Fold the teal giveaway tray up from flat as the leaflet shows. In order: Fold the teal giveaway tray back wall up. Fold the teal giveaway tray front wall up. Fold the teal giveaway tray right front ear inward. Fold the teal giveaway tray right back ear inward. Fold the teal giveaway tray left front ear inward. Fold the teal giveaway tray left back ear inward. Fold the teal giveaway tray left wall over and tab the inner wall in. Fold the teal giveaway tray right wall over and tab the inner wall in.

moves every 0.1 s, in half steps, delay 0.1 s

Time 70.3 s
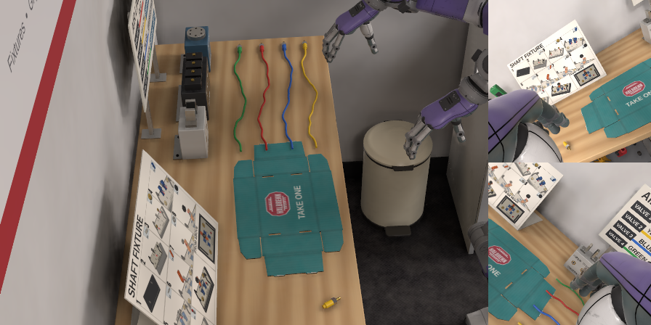C543 R551804671500600500402500481096t515488623i521606624m504606625r487607622e594801733 L586795574500600500598500519096t515512623i521394624m504394625r487393622e671749533

hold
R500492500e505486505 L500492500e507486507
R502476500500500502500e512462510 L502476500500500502500e517458518
R502462502e516446512 L504464501e520440521
R502464502e516446512 L502466502e514440522
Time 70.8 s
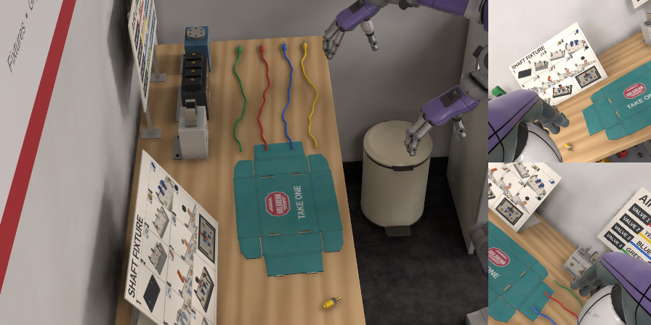C543 R552800671499600500402499481096t515488623i521606624m504606625r487607622e595798734 L586791574499600500598501519096t515512623i521394624m504394625r487393622e673745535

R498484500500500498500e513466508 L498484500500500498500e505456517
R496502499e505490503 L496500499e500482510
Re503498504
R500502500
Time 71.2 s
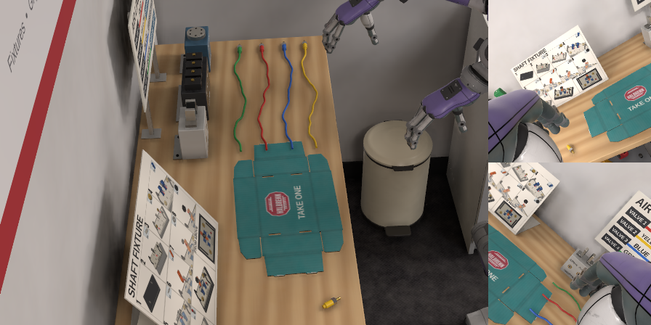C543 R551798671500600500402500481096t515488623i521606624m504606625r487607622e598790735 L586788575500600500598500519096t515512623i521394624m504394625r487393622e674735538

hold
hold
B501501499
B506505497
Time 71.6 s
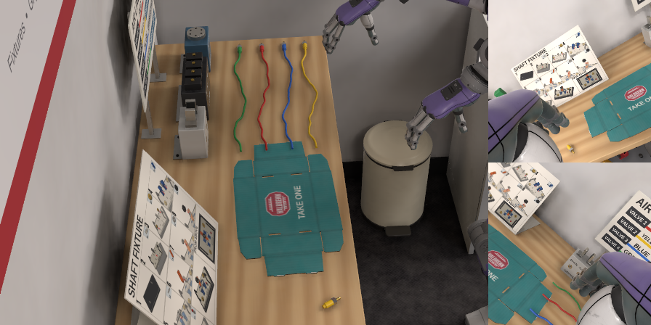C543 R551798671500600500402500481096t515488623i521606624m504606625r487607622e598790736 L586788575500600500598500519096t515512623i521394624m504394625r487393622e675735539

B514512493
B523519489
B530524486
L495504495 B535528483
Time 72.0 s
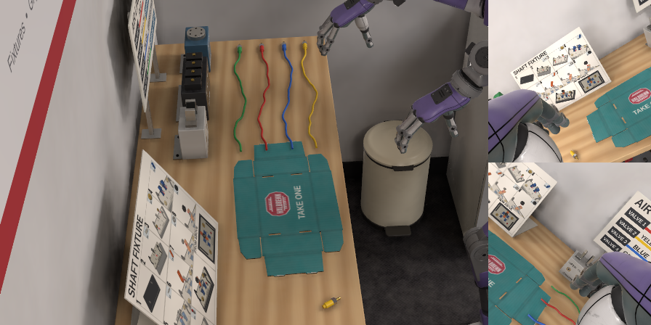C543 R546798667499600500401499484096t515488623i521606624m504606625r487607622e595790732 L579788570499600500599501516096t515512623i521394624m504394625r487393622e668735533

B538531481
B539532480
B539532480
B537530482
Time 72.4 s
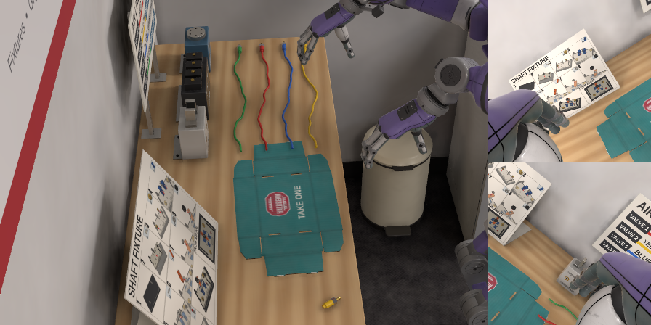C543 R534798659500600500401500489096t515488623i521606624m504606625r487607622e586790721 L560788559499600500599501511096t515512623i521394624m504394625r487393622e648735518

R500500500 B532526484
B526522487
B520516490
B512509494
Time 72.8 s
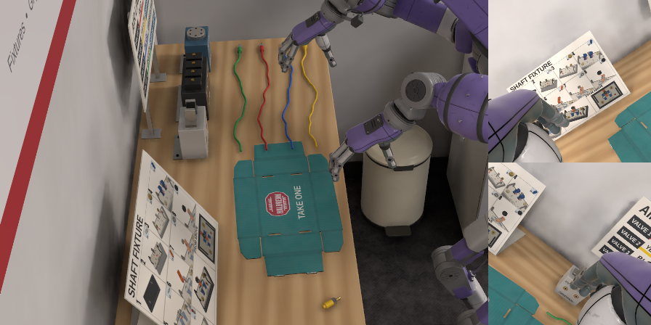C543 R523798652500600500400500494096t515488623i521606624m504606625r487607622e578790711 L544788552500600500600500506096t515512623i521394624m504394625r487393622e629735506

hold
hold
hold
hold
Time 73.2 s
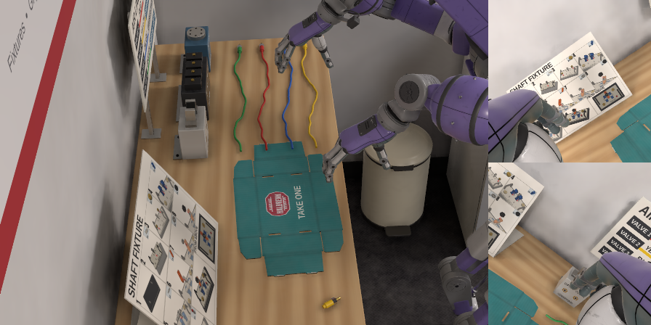C543 R521798652500600500400500495096t515488623i521606624m504606625r487607622e576790709 L542788551500600500600500505096t515512623i521394624m504394625r487393622e625735503

hold
hold
hold
hold
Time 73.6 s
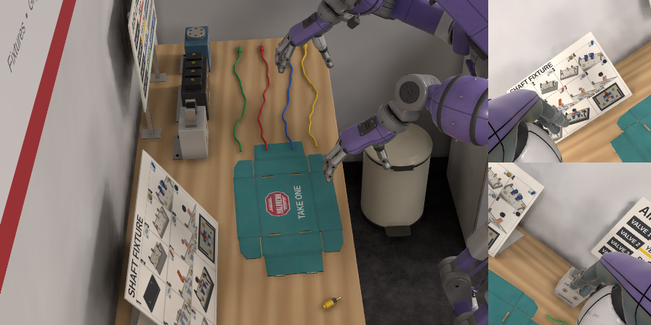C543 R521798651500600500400500495096t515488623i521606624m504606625r487607622e576790709 L542788551500600500600500505096t515512623i521394624m504394625r487393622e625735503

hold
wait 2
R502500498498500498500
R503502493495500497500
R502504488491498495500e503500504
